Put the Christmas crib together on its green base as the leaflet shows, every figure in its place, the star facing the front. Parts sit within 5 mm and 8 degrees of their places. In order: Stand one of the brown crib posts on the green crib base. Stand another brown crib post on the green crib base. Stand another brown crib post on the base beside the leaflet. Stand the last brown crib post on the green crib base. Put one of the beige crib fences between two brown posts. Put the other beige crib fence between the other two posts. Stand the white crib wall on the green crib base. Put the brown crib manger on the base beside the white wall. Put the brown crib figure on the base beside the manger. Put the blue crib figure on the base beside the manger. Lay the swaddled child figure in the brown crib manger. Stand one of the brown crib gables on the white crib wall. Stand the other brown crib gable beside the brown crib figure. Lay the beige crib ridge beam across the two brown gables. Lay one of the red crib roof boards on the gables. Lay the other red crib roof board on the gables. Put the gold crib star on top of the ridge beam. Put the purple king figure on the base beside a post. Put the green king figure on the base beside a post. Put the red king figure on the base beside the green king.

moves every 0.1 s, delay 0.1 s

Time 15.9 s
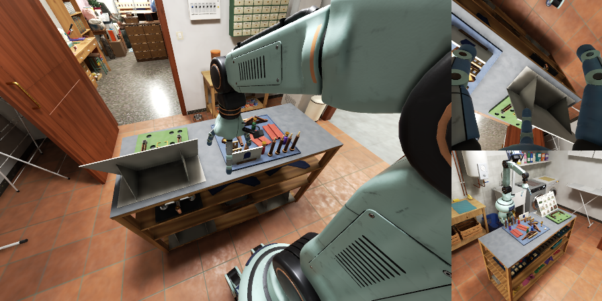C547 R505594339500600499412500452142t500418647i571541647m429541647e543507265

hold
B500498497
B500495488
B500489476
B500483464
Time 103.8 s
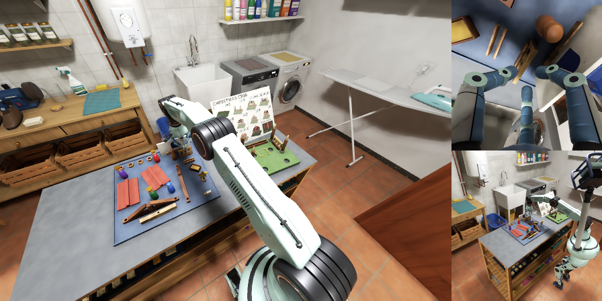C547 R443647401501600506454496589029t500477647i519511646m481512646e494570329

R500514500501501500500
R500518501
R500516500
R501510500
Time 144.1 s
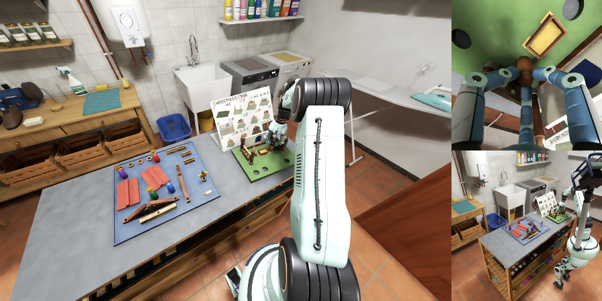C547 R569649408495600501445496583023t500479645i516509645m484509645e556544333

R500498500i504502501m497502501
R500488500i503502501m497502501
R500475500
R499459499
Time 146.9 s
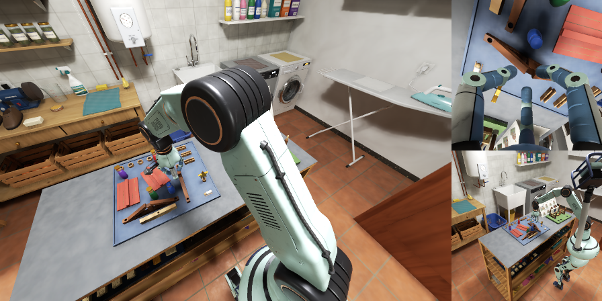C547 R443639345501600500454501589032t500476646i521512646m479512646e503530300

R484519489
R494513497
hold
hold
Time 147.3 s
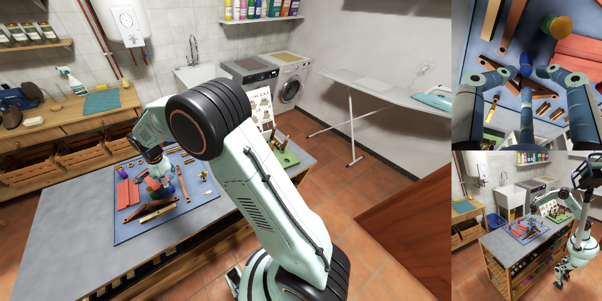C547 R437644340501600499455501590032t500476646i521512646m479512646e496534300

hold
R501508501501500500500
R502516501
R501517500
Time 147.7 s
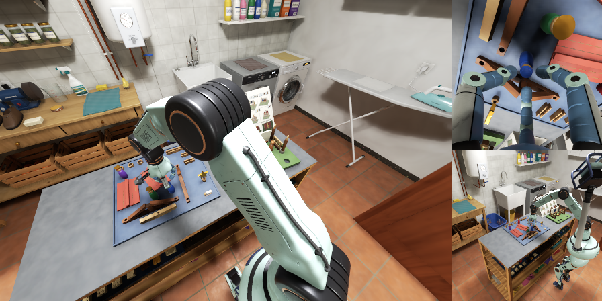C547 R437647341500600500455500589032t500476646i521512646m479512646e496534300

R501514500
R500508500
R500503500
hold
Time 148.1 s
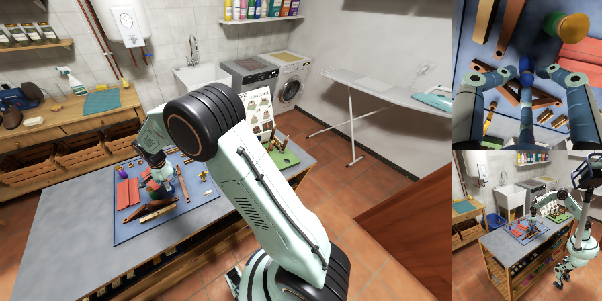C547 R437651341500600500455500589032t500476646i521512646m479512646e494537302

hold
Rt500505500i496498500m504498500
Rt500502500i499500500m501500500
Rt500504499i495497498m506497498
Rt500504500i496498500m504498500
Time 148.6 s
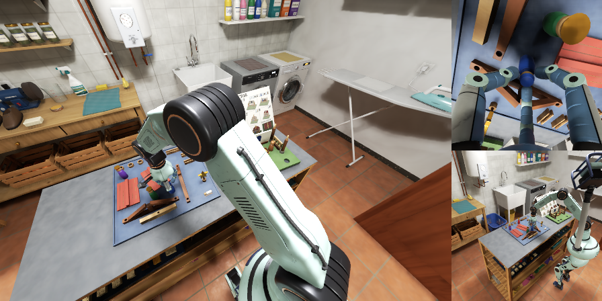C547 R437651341500600500455500589028t500479646i519511646m481511646e494537302

Ri497498501m503498501
Rt500503501i498499501m502499501
Rt500504500i497498500m503498500
Rt500502499i496498498m504498498
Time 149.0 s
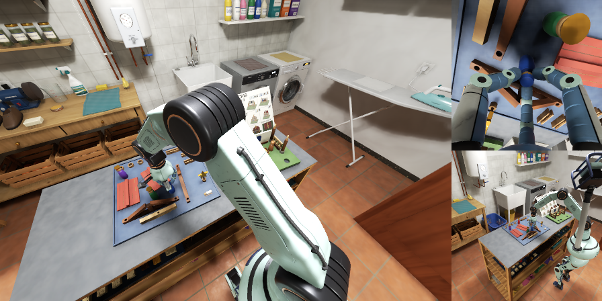C547 R437651341500600500455500589019t500483647i515509647m485509647e494537302

Rt500505497i492495496m507495496
Rt500506497i491495496m508495496
R500499500
R500492500m508496496
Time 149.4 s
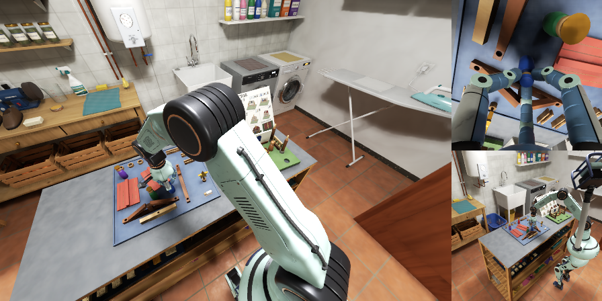C547 R437651341500600500455500589016t500484646i514508646m486508646e494537302

R500485500
R500480500t500506497i492495496
R500480500
R500488500i491495495m509495496
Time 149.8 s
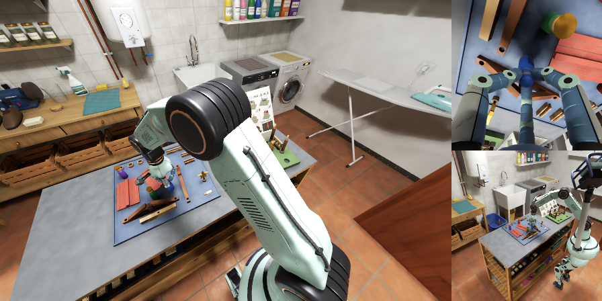C547 R437646341500600500455500589016t500484646i514508646m486508646e496534300

hold
Rt500507497
Rm509495495
R500497500m510495495
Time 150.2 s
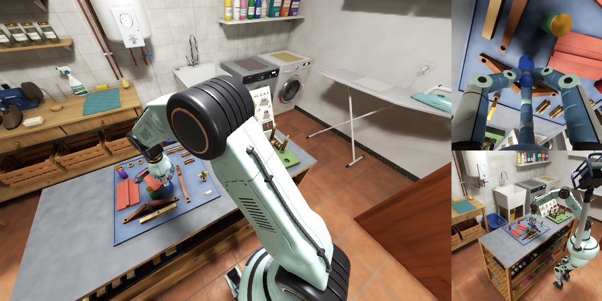C547 R437643341500600500455500589016t500484646i513508646m486508646e497533299

R500485500i490494495
R502472502t500508497
R512464509500501500500i490494494
R525464518500503499500m511494494
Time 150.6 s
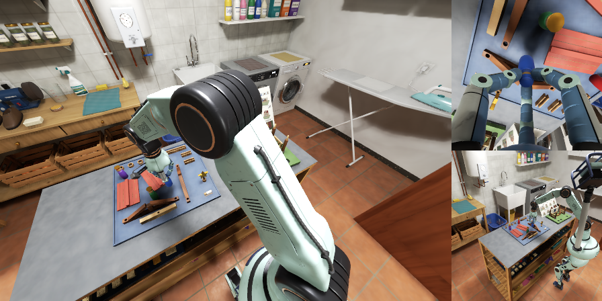C547 R438636341500600500455500589016t500484646i514508646m486508646e500531298

R538475528500504499500t500508496
R546491534500505500500
R548498537500506500500
R549499537500506499500
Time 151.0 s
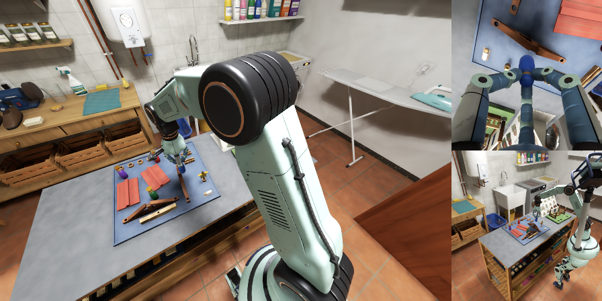C547 R455626354500600500462500592015t500484646i514508646m487508646e509525299

R550498536500506499500
R551498535501506499500
R552498533501506499500
R553498530501506499500
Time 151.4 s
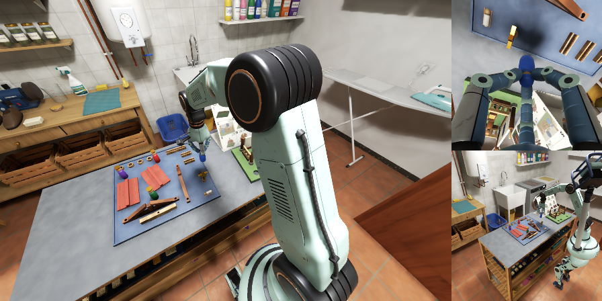C547 R477625370500600500470500595015t500484646i514508646m487508646e518524304

R555498528501506499500
R556499525500506499500
R558499523500506499500
R559499521501506499500
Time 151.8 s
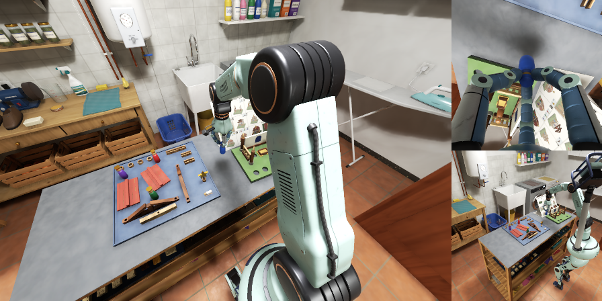C547 R502624382500600500479500598015t500484646i514508646m487508646e526524308

R558498519501506499500
R558499518500506499500
R557504518500506499500
R554513518501506499500
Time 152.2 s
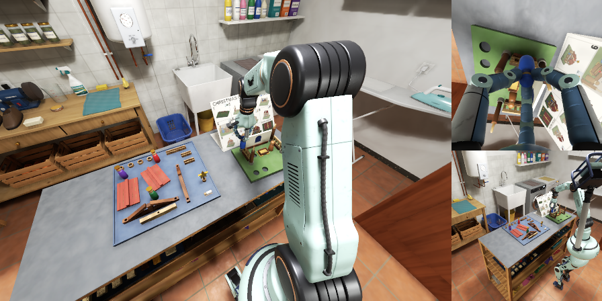C547 R527624390500600500488500599015t500484646i514508646m487508646e535524312

R540530513501504499500
R524543507500502499500
R511543504
R502531501
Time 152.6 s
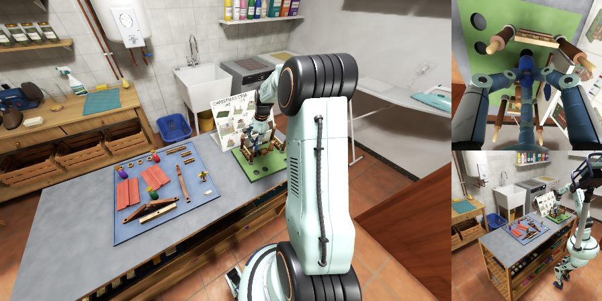C547 R543638395501600500493500600015t500484646i514507646m487508646e542530320

R499516499
R499505499
hold
R500500500
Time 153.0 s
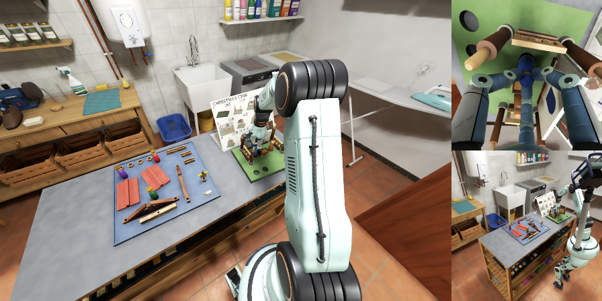C547 R543644395501600500493500600015t500484646i514507646m487508646e542533323

hold
R500502500
R500505501
R500506501
R500505500
R500505499
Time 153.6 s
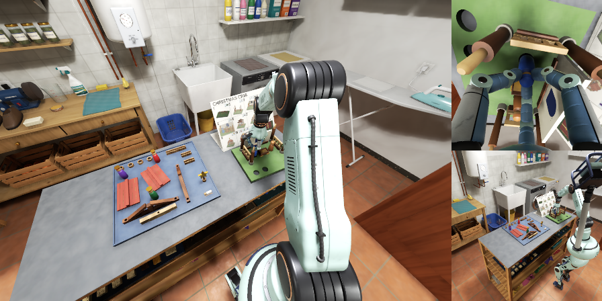C547 R543646396501600501493500600015t500484646i514507646m487508646e542534324

R500506500
R500506500
R500506500
R500506500
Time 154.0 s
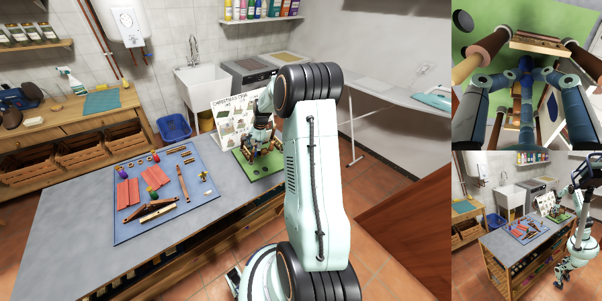C547 R543648396501600500493500600015t500484646i514507646m487508646e542535325

R500506500
R500504500
hold
hold
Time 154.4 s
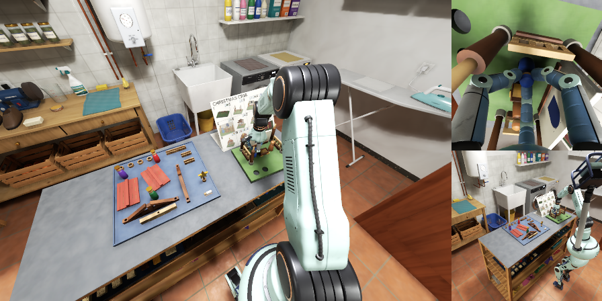C547 R543651396501600501493500600015t500484646i514508646m487508646e542536326

Rt500504498i495497497m505497497
Rt500499500i499500500m500499500
Rt500498500i502501500m498501500
Rt500496500i504502500m497502500
Rt500492500i507504500m493504500
Ri507504500m493504500
Rt500495501i505503501
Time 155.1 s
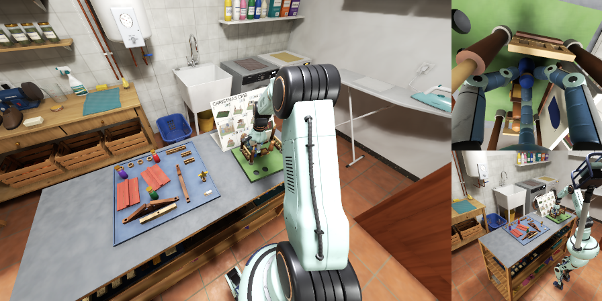C547 R543651395501600500493500600025t500479646i518510646m483510646e542536326

hold
R500493500m499501501
R500481500
R500466500
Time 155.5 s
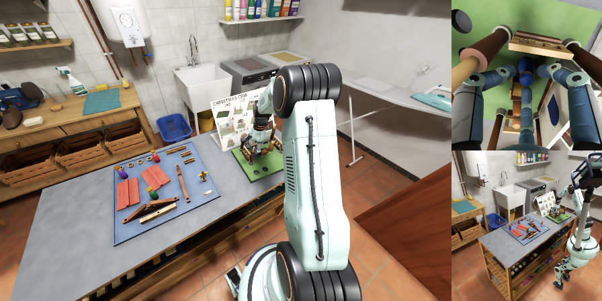C547 R543649395501600501493500600036t500474647i522513647m477513646e542535325

R500451500
R495445496
R487447489499498500500
R476466479499496500500
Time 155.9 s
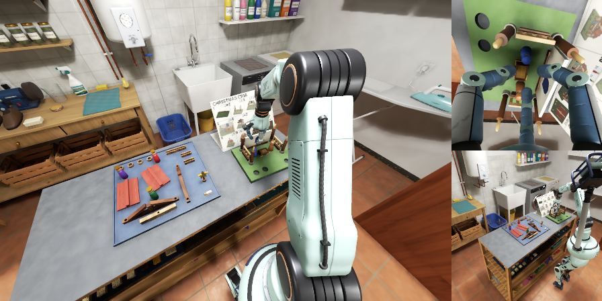C547 R542630395501600501493499600036t500474647i522513647m477513647e541528317

R464494468499494500500
R457514463499493500500
R456522462499493500500
R457524462499493500500
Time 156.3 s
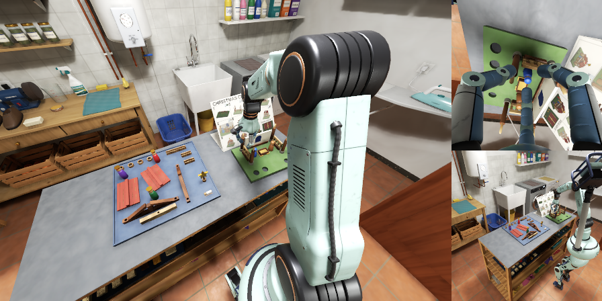C547 R528625382502600500485500599036t500474647i522513647m477513647e537521307

R457525462500492501500
R457524462500492501500
R457525461499493501500
R457525462499493501500
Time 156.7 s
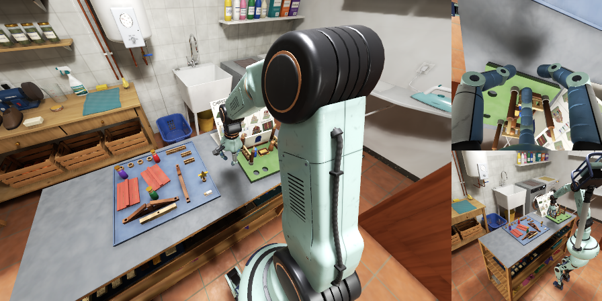C547 R506637363502600501472500596036t500474647i522513647m477513647e530519301

R457525463499493501500
R458524463499493501500
R458524463499493501500
R467524471499494501500
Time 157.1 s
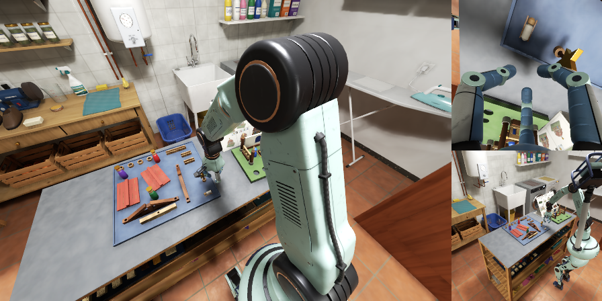C547 R488648346502600500462501593036t500474647i522513647m477513647e521520299

R481525483
R492520493
R498509498
R500502500500499501500
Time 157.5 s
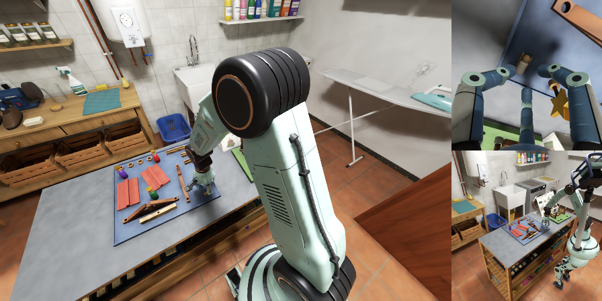C547 R480657340502600499459501591036t500474647i522513647m477513647e514524301

R500500500
hold
R500504500
R500512500500498501500
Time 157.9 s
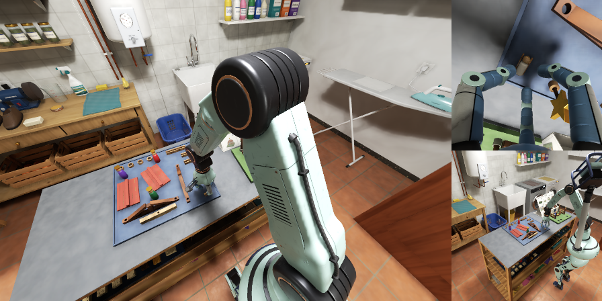C547 R480657340501600500458501591036t500474647i522513647m477513647e514525302

R499516500500497501500
R500516500
R500511500
R500505500
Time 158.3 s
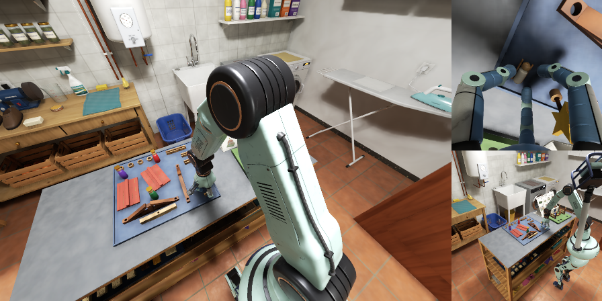C547 R480664340500600499456501590036t500474647i522513647m477513647e511528305

hold
hold
Rt500506500i495497500m506497500
Ri496498500m505497500
Rt500505498i494497498m506496497
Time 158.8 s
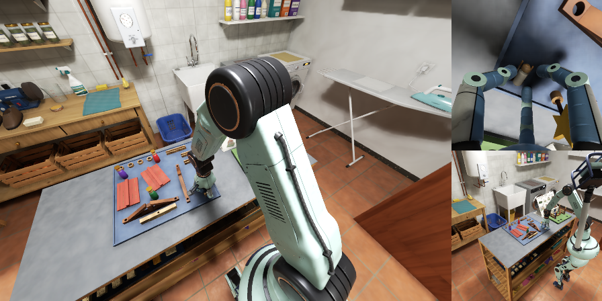C547 R480664340500600499455501590031t500477647i520512647m480512647e511528305

Rt500505500i496498500m504497500
Ri496498500m504498500
Rt500503501
Rt500498500i496498500m504498500
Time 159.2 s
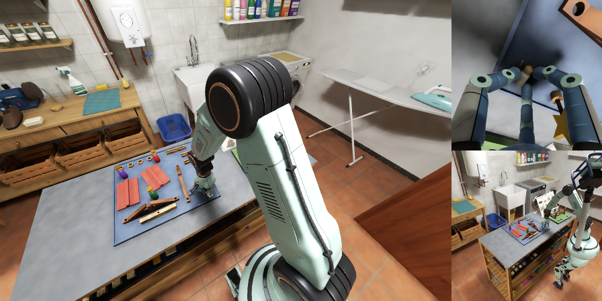C547 R480664340500600499455501590020t500482647i516509646m485509647e511528305

Rt500503499i498498499m502498499
Rt500507497i494496497m506496497
hold
Rt500507497m505496497
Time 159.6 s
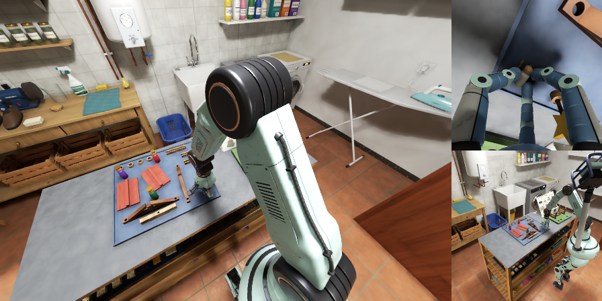C547 R480664340500600499456501590015t500483647i512508645m488508646e511528305

hold
hold
hold
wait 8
R500499500
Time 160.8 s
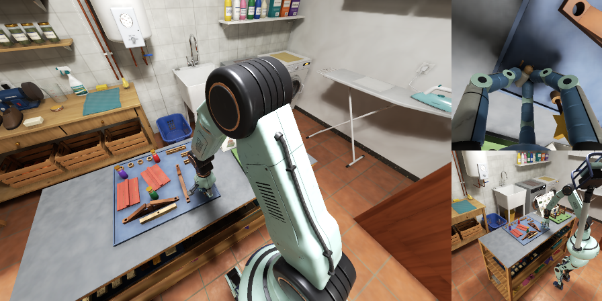C547 R480664340500600499455501590012t500483646i510508645m491507644e511528305

R500493500
R500486500
R500481500
R500480500
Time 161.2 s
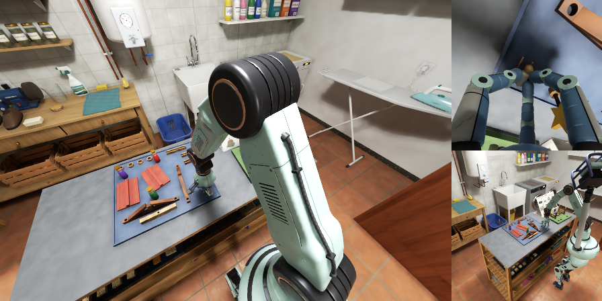C547 R480660340500600500455500590010t500485646i509507644m492507644e512526304

R500488500
hold
hold
hold
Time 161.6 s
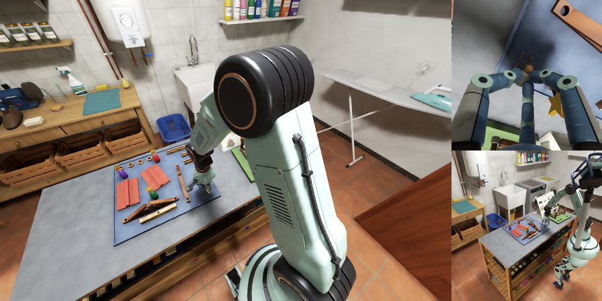C547 R480656340500600500455500590010t500485646i509508644m492507644e514524301

hold
R501485501
R502470504500503500500
R509469514500515500500
R516475526500527500500
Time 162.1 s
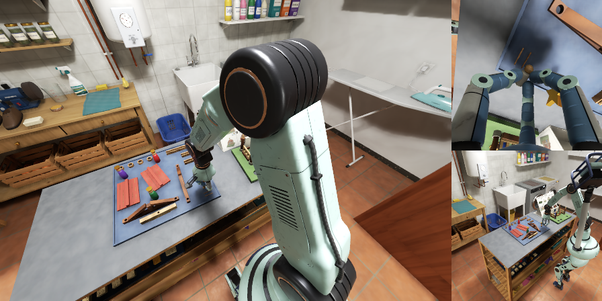C547 R480649341500600500457500590010t500485646i509508644m492507644e518521298

R519483533500533500500
R520490534500533500500
R520492534500534499500
R520491534500534499500
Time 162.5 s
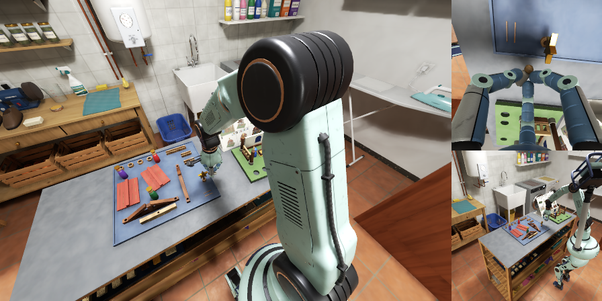C547 R488641353499600500501500600010t500485646i509508644m492507644e523520299

R520492534500535500500
R520492533500534500500
R522492531500534499500
R524492529500534499500
